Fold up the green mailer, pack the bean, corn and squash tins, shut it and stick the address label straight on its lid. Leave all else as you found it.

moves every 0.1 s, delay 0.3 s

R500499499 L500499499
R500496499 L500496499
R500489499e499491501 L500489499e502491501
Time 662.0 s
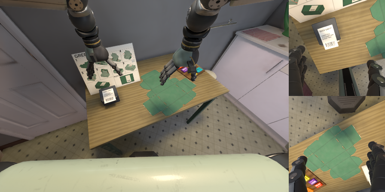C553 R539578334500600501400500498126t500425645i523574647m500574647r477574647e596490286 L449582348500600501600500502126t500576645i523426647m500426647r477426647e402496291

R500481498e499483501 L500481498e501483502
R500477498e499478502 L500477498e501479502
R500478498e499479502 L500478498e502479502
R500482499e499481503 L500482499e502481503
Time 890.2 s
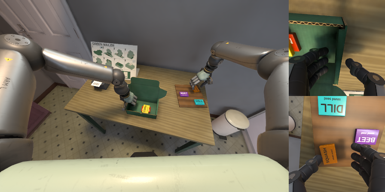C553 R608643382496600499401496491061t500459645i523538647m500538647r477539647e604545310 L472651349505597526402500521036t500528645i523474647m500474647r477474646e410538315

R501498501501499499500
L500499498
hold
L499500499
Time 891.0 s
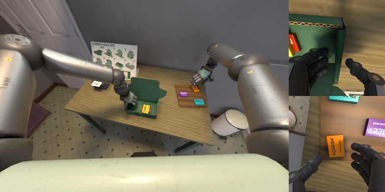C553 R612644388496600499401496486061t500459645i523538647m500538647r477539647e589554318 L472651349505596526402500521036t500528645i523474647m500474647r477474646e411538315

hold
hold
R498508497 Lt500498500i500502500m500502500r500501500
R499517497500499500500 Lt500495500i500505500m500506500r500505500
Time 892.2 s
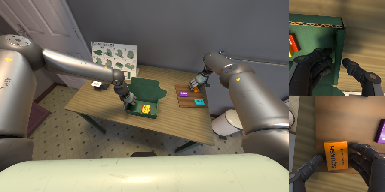C553 R613657388497600500401497485060t500460644i523538647m500538647r477539647e586564318 L472652350505596526402500521018t500520645i523482647m500484647r477482646e411538315

R498508496 Lt500495500i500505500m500506500r500505500
Lt500495500i500505500m500504499r500505500
Rt500498502 Lt500500499i500506500m500501499r500505500
Rt500497502 Li500503500r500505500
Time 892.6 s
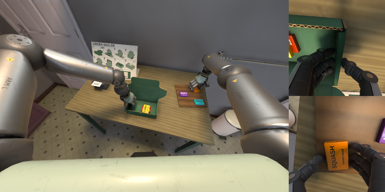C553 R613658389499600500401499486060t500461644i523538647m500538647r477539647e586565319 L472652350505596526402500521008t500515645i523488647m500490647r477487646e412538316

Lt500500499i500500499r500502500
L501499501t500487495i500506497m500507497r500504498
L502499501t500477490i500511495m500512495r500508496
Rt500497502 Lt500470484i500515493m500516493r500513493
hold
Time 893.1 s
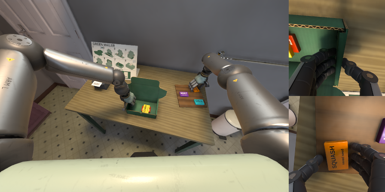C553 R613658389499600500401499486060t500461645i523538647m500538647r477539647e586565319 L472652350505596526402500521008t500516645i523490647m500490647r477491647e412538316

Lt500473485m500516493
Rt500496501
R498507496t500502500i500497500m500497500r500497500
R498503496t500506500i500493500m500493500r500493500
R499500497t500510500i500490500m500490500r500490500
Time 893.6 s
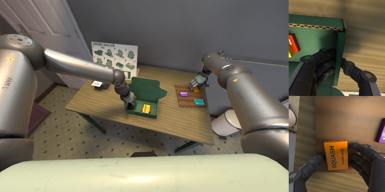C553 R613658389499600500401499486060t500460645i523538647m500538647r477539647e586564319 L473652350505596526402500521003t500512644i523491646m500491646r477491646e412538316

R498499497t500512500i500489500m500489500r500489500
Rt500503500i500499500m500499500r500499500
Rt500508498i500497499m500497499r500497499
R498500495t500512497i500495499m500495499r500495499
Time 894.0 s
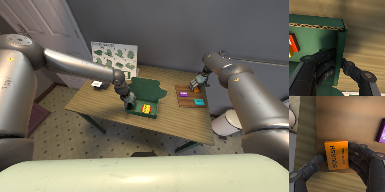C553 R613657388498600500401498485051t500463645i523531647m500532647r477532647e586564318 L472652350505597526402500521003t500512645i523491646m500491646r477491646e411538315

Rt500515496i500492498m500492498r500492498
Rt500513497i500493499m500493499
R498495496m500493499
R498487496t500513497
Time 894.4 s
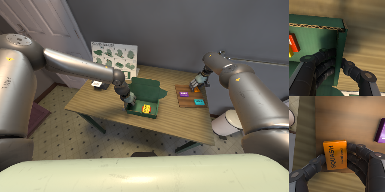C553 R612657388497600500401497485043t500468644i523528646m500529646r477529646e586563318 L472652350505596526402500521003t500512644i523491646m500491646r477491646e411538315

R499478497
R499473497
R496474493500501500500
R490478485500503500500
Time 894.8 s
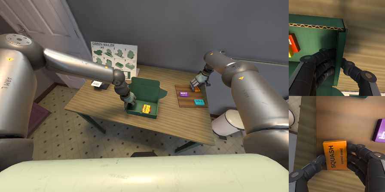C553 R612653388496600500401496485042t500468644i523528646m500528646r477528646e588559317 L472652349505597526402500521003t500512645i523491646m500491646r477491646e411538315

R483482477500504500500e538481481
R477486469500504500500
R472489464499503500500
R470490463500503500500
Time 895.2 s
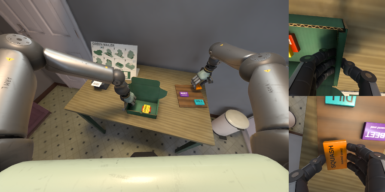C553 R609644383497600500401497489042t500468644i523528646m500528646r477528646e601549312 L472652349505597526402500521003t500512645i523491646m500491646r477491646e411538315

R464491458500504500500
R456492451499505500500
R450493446499505501500e516493483
R447494443499505501500e509488489
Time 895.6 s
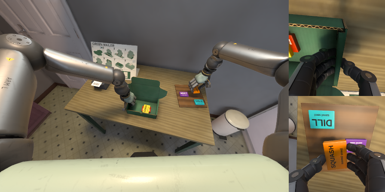C553 R596640367497600501400497495042t500468644i523528646m500528646r477528646e617546299 L472652350505597526402500521003t500512644i523491646m500491646r477491646e411538315

R445496443499506500500e503490496
R442497444499506500500e493492506
R440498449499506501500e485490514
R441498462499506501500e474494524
